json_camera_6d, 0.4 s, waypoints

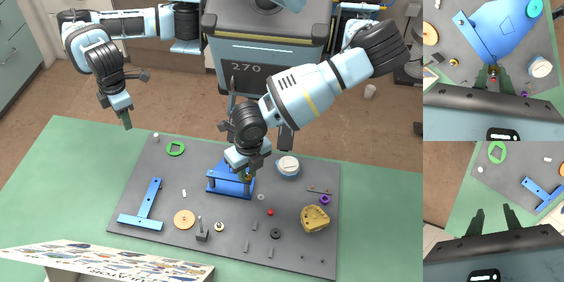R -244 -60 1050, 5 64 77, 52 64 -57, 43. L 95 90 1003, 5 64 77, 86 -42 29, 24. Base. Camera 1843, -5 -64 -77
{"right": {"position": [-0.244, -0.060, 1.050], "rotation": [0.854, -0.425, 0.300, 0.517, 0.640, -0.568], "gripper": 0.043}, "left": {"position": [0.095, 0.090, 1.003], "rotation": [-0.513, -0.645, 0.567, 0.857, -0.423, 0.294], "gripper": 0.024}, "base": [0.000, 0.000, 0.000]}

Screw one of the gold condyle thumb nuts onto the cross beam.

{"right": {"position": [-0.243, -0.060, 1.050], "rotation": [0.854, -0.425, 0.300, 0.517, 0.640, -0.568], "gripper": 0.043}, "left": {"position": [0.095, 0.091, 1.005], "rotation": [-0.513, -0.645, 0.567, 0.857, -0.423, 0.294], "gripper": 0.000}, "base": [0.000, 0.000, 0.000]}
